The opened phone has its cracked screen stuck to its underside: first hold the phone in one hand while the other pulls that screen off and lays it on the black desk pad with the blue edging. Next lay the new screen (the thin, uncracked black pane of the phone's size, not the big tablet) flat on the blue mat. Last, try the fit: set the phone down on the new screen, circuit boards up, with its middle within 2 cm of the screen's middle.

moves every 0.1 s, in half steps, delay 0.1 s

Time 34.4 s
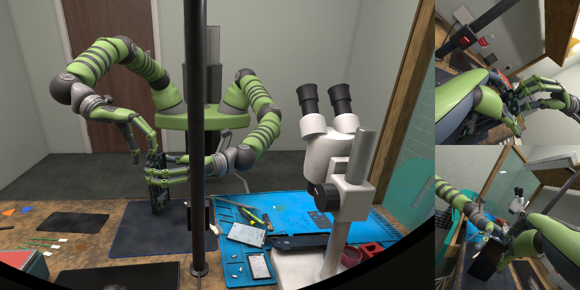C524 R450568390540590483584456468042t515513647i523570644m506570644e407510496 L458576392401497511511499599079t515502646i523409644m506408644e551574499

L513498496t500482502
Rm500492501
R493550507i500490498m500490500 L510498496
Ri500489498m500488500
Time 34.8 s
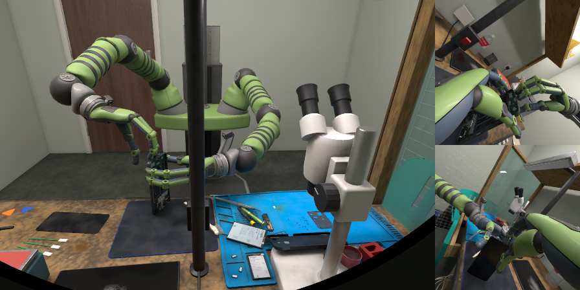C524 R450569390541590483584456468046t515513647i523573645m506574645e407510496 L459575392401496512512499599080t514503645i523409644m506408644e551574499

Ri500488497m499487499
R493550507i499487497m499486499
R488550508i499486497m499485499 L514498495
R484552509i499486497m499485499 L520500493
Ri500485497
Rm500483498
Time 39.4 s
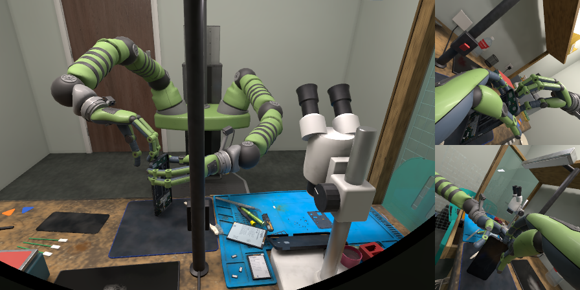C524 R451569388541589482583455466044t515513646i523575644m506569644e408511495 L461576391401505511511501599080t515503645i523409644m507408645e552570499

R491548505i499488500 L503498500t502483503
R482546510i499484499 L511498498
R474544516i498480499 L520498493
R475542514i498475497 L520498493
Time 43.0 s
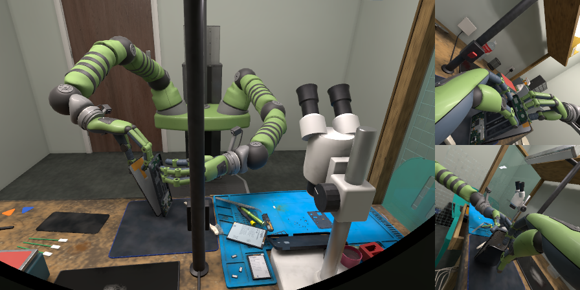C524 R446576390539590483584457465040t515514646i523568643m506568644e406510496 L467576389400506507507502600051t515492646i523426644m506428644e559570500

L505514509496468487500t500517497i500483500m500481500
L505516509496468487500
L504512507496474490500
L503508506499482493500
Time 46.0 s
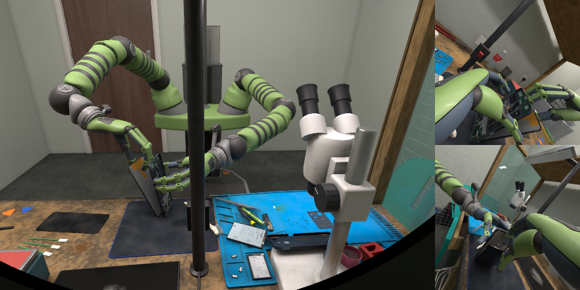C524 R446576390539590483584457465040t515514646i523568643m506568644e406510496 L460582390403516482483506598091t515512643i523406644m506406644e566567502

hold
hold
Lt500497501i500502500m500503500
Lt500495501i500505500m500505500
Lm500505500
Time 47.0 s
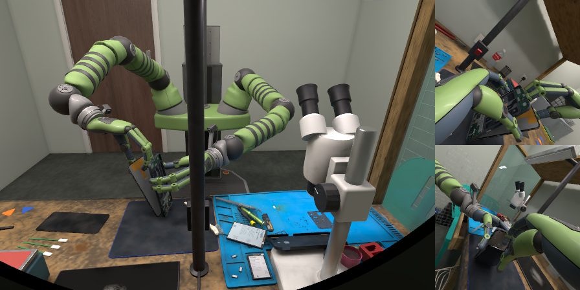C524 R446576390539590483584457465040t515514646i523568643m506568644e406510496 L459582390403516482483505598081t515505645i523410644m506410644e565567501

Li499518498
Lt500480503
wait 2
Rt500505500i500496500m500495500
hold
Rt500505500i500496500m500495500
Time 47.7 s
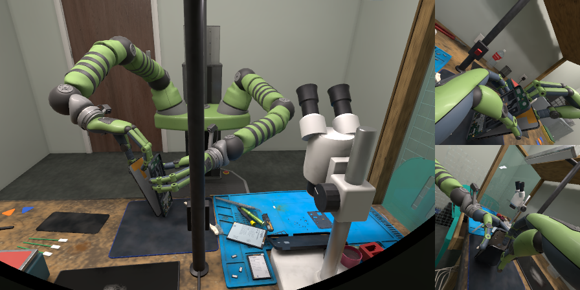C524 R446576390539590483584457465032t515518647i523565643m506564644e406510496 L459582390403516482483505598080t515504646i523410644m506410644e565567501

Rt500505500i500496500m500495500
Rt500505500i500496500m500495500
Rt500505500i500496500m500495500
Rt500505500i500496500m500495500
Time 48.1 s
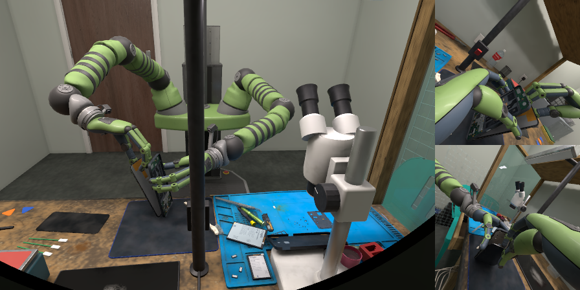C524 R446576390539590483584457465023t515523647i523561643m506559644e406510496 L459582390403516482483505598080t515504646i523410644m506410644e565567501

Rt500505500i500496500m500495500
Rt500505500i500496500m500495500
Rt500504500i500496501m500495500
Rt500499500i500496501m500500499
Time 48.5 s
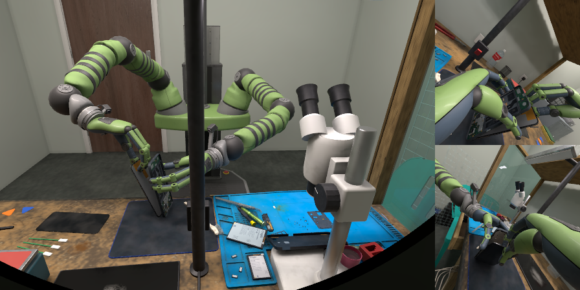C524 R446576390539590483584457465012t515528647i523556644m506554644e406510496 L459582390403516482483505598080t514504646i523410644m506410644e565567501

Ri500495500
Ri500494500 Lt501481503
Ri500498499
Rt500511500i499495497m500497499
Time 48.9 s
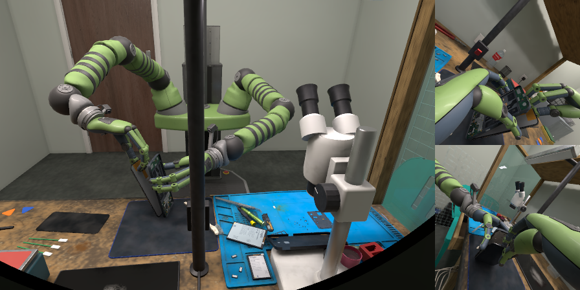C524 R446576390539590483584457465012t515526647i523551645m506554643e406510496 L459582390403516482483505598080t514504646i523410644m506410644e565567501

Rt501522499i498489495m500494498
Rt502529497i497485493m499492497
Rt502524497i496484492m499491496
Rt502521496i496482491m499489495
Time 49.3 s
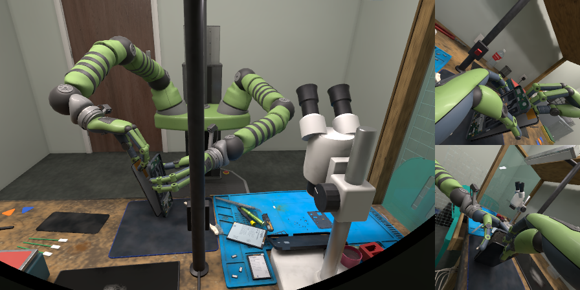C524 R446576390540590483583457466001t515536647i523551644m506554643e406510496 L459582390403516482483505598080t514504646i523410644m506410644e565567501

Ri496481491m500488495
hold
Lt501482503m500510499
hold
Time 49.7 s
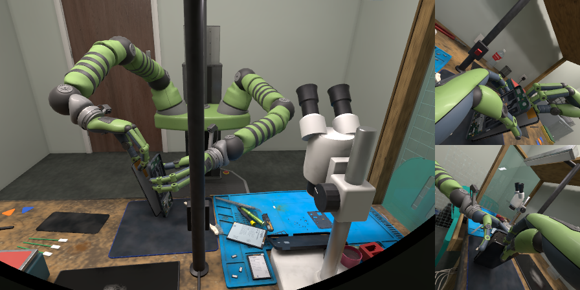C524 R446576390541590483583456466002t514535647i522551644m506553643e405510496 L459582390403516482483505598080t514504646i523410644m506410644e565567501

hold
R494492503 L508482503
R491480502 L517466507
R489470502 L525450510
R489468502 L532446512499500499500
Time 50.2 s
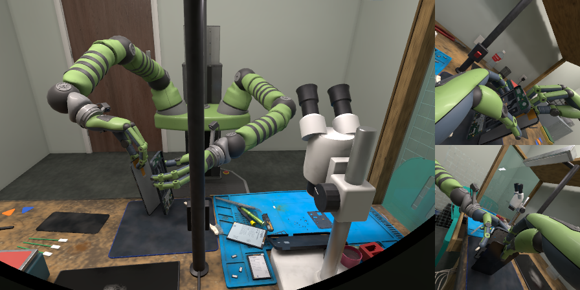C524 R445573390540590483583456466000t514536646i522548643m506550642e405510496 L461578390403516482483505598080t514504646i523410644m506410644e567563502

R491466502t503521497i498486493m499493496 L546448515499500493500
R491466502497504500500 L564454520499498487500
R494474503493510495500e482474513 L582456526500498482500t502483503
R498484504488516492500 L592460530501498477500
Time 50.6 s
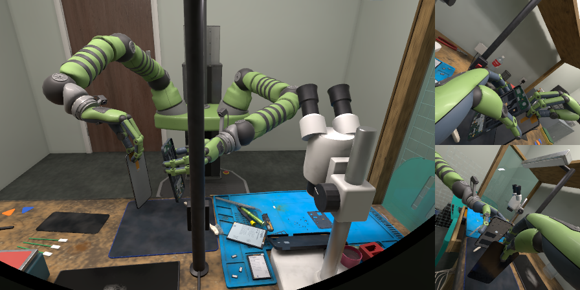C524 R444569390539590482583457465000t514535646i522548643m506550642e405508497 L469571393404520481482507598080t514504646i523410644m506410644e574555503

R504498504484524488500 L602462532501498475500
R508508506480530483500 L603464534500498473500
R510514508476536482500 L604464533500496473500
R511518509476536482500 L602462532500498473500
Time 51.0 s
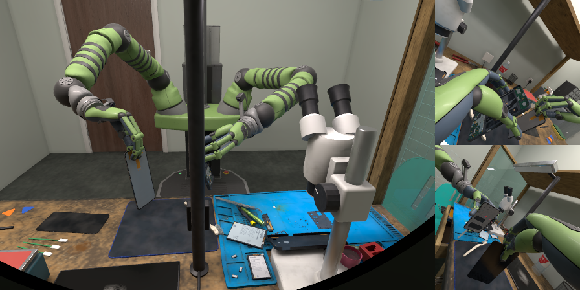C524 R445569389543583464571444457000t514535646i522548643m505550642e398498504 L489565398409536480482510598080t515504646i523410644m506410644e588531512

R514518509476536482500 L602462532500498473500
R514518509476536482500 L599464532500498473500
R512518508476536482500 L585470529500498476500
R514518506476538482500 L564476523500498482500
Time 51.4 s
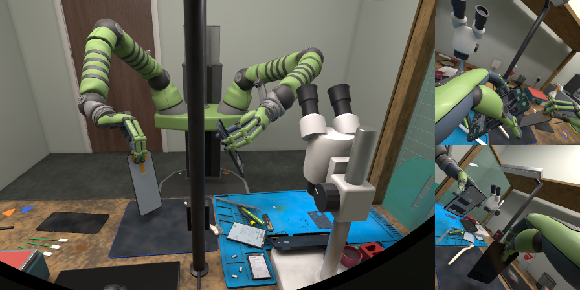C524 R447571389542573446557432453000t514535646i522548643m505550642e392496507 L504560403415548478482512598080t515504646i523410644m506410644e592518520

R512518505476538482500i498487494 L539486513
R514520504476538482500
R513518502476538482500 Lt500484503
R513520502476538482500
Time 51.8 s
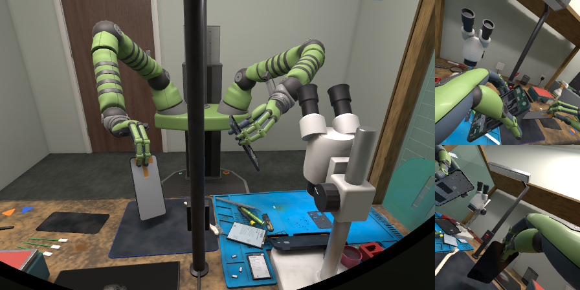C524 R450574389535558426536419454000t515535646i523548643m505550642e392498505 L511558405418553477482514597080t515504646i523410644m506410644e594511525

R513518502474538483500
R515518502473538482500
R517518504474538480500
R514518504476536482500
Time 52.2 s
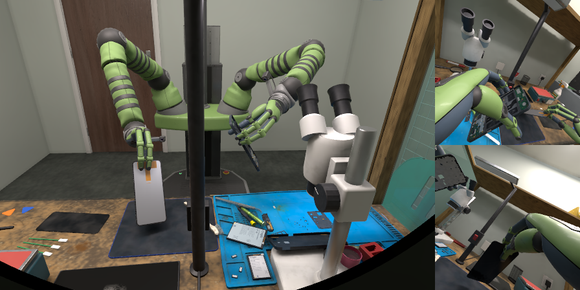C524 R452576388524544413519410460000t515535646i523548643m505550642e396504501 L511558404418553477482514597079t514505646i523411644m506410644e594511525

R513516502480530486500
R510512502485524489500
R507506502490514492500
hold
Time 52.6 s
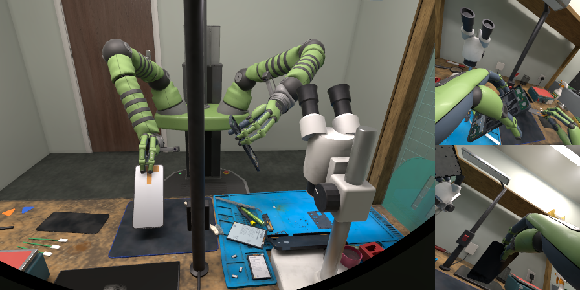C524 R453579388511532406505405468000t515535646i523548643m505550642e402513495 L511558404418553477482514597079t514505646i523411644m506410644e594511525

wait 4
R499496501
hold
hold
hold
R502518496496504496500
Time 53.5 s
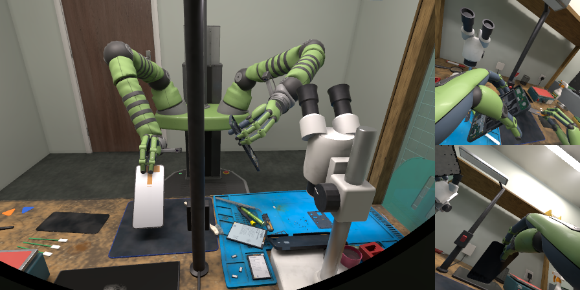C524 R453579388510531405503405469000t515535646i523548643m505550642e403515494 L511558404418553477482514597079t514505646i523411644m506410644e594511525

R505538493493508490500
R506556495492510488500
R506558500493510490500
R502554509 L500496503
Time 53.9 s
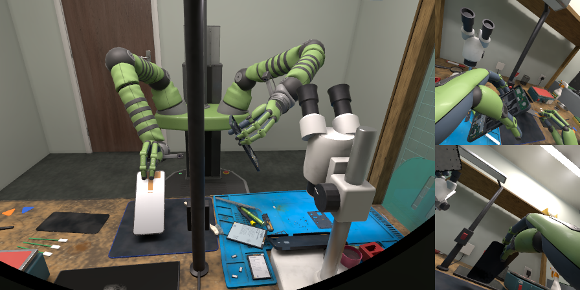C524 R454584387508528404498404472000t515535646i523548643m505550642e406522492 L511558404418553477482514597079t514505646i523411644m506410644e594511525

R501548516497504497500
R498544518
R498544518
R498542515501500499500
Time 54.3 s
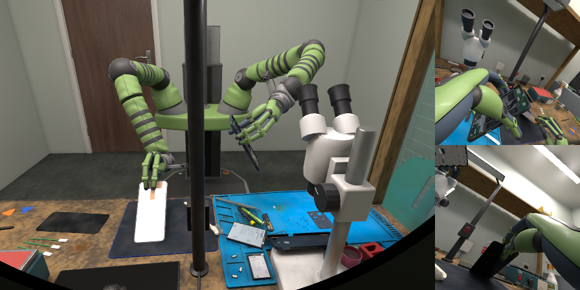C524 R454593389506525403495403475000t515537646i524549644m506552643e408531489 L511558405418553477482514597079t514505646i523411644m506410644e595511525

R496540514t503519497i496485493m500490495
R497528508
Ri495483492
Li499517499m499508499
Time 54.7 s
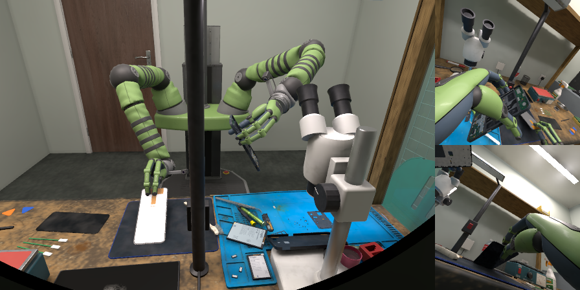C524 R454599391506524403494403476001t515537647i524551645m506553643e408535489 L511558404418553477482514597079t514505646i523411644m506410644e594511525

hold
hold
Rt502510499i499491496m500494497
Rt501500500i501500500m500499500
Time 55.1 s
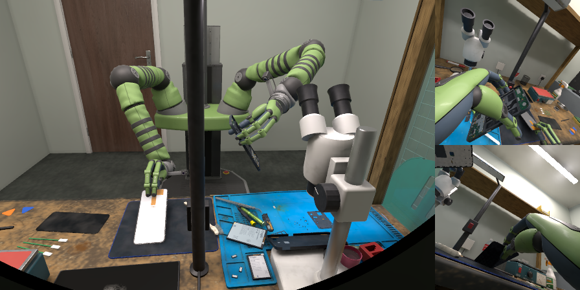C524 R454599391506524403494403476001t514536647i521552645m506553643e408535489 L511558405418553477482514597079t514505646i523411644m505410644e595511525

Rt500499500i500501500m500501500
Rt500499500i499501500m500502500
Rt500499500i499501499m500502499
Rt500499500i500502499m500502499
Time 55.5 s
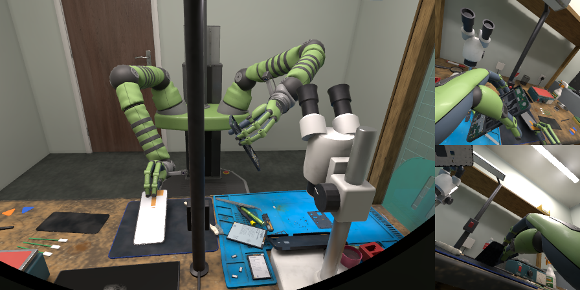C524 R454600391506525403494404474007t514533647i522554645m506556644e408535489 L511558404418553477482514597079t514505646i523411644m505410644e595511525

Rt500492500i500505499m500505500
Rt500490500i501504500
Rt500492500i501502500m500502501
Rt500497500m500498500
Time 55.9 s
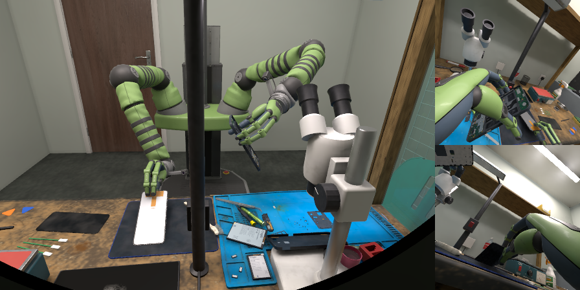C524 R454600391506526404494404474020t514525647i522559644m506561644e408535489 L511558405418553477482514597079t514505646i523411644m505410644e595511525

hold
hold
R498502507
R498506513
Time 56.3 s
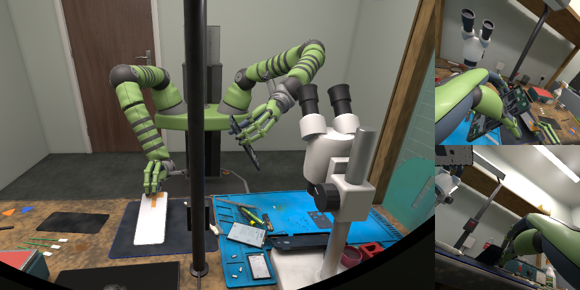C524 R454600391506526404494404474020t514523647i523559644m506559644e408534489 L511558405418553477482514597079t514505646i523411644m505410644e595511525

R498508518
R497506521
R496502525
R495500531
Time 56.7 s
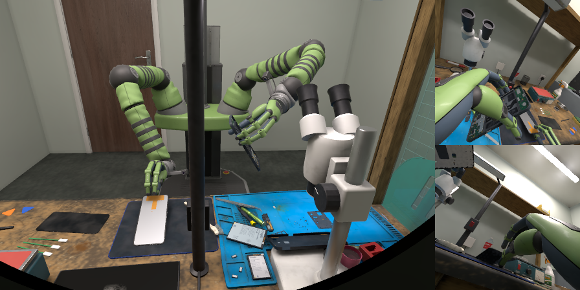C524 R453601394506526404494404474020t514523647i523559644m506559644e408535489 L511558405418553477482514597079t514505646i523411644m505410644e595511525

R495498534
R495498537
R491494535
R490492533
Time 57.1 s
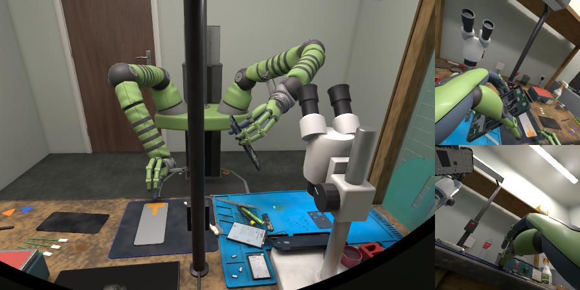C524 R453601399506526404494404474020t514523647i523559644m506559644e407533489 L511558405418553477482514597079t514505646i523411644m505410644e595511525

R484484530
R483480529
R485482519
hold
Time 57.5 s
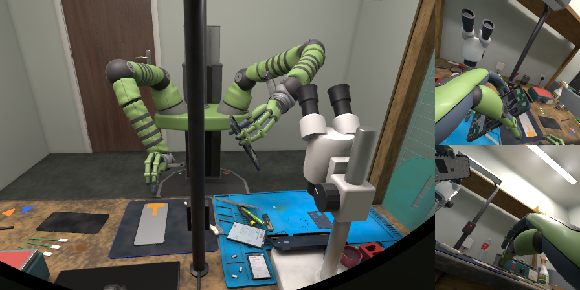C524 R450599405506526404494404474020t514523647i523559644m506559644e404530490 L511558405418553477482514597079t514505646i523411644m505410644e595511525

hold
hold
R486490496507498502500
R472482490515494505500
R453468480526490509500
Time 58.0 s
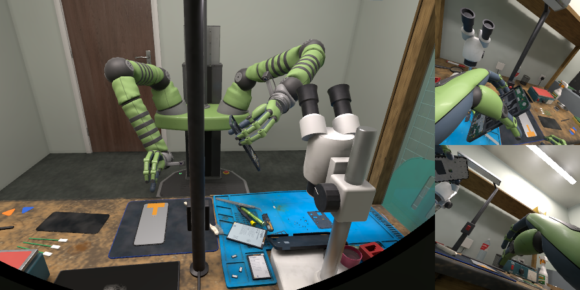C524 R449598405506527404494404473020t514523647i523559644m506559644e403528490 L511558404418553477482514597079t514505646i523411644m505410644e595511525

R439462474533488510500
R431460465539486511500
R429464459541486509500
R431470449542486511500
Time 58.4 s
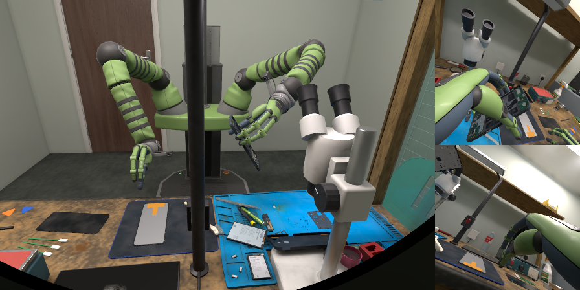C524 R439593400511547412503412453020t514523647i523559644m506559644e393509499 L511558405418553477482514597079t514505646i523411644m505410644e595511525

R430478440540486512500
R432486430540486512500
R432492424542486511500
R432494421542486511500
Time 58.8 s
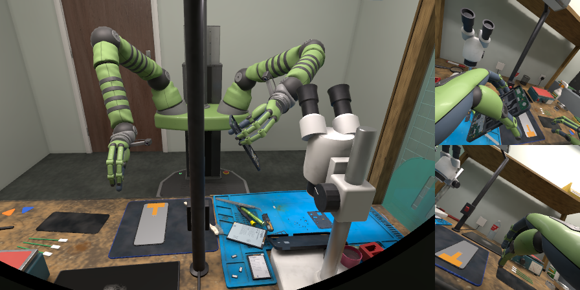C524 R427591390514567427513426434020t514523647i523559644m506559644e388501504 L511558405418553477482514597079t514505646i523411644m505410644e594511525

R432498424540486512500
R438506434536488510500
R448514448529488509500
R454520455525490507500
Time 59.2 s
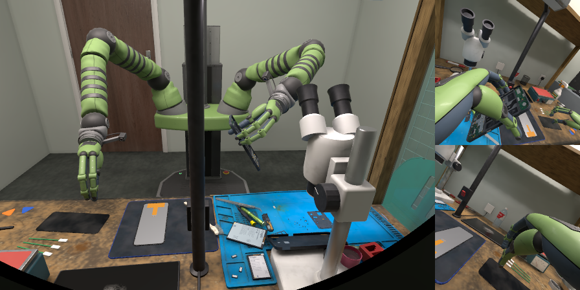C524 R418592379515582444522442422020t514523647i523559644m506559644e384505504 L511558404418553477482514597079t514505646i523411644m505410644e594511525

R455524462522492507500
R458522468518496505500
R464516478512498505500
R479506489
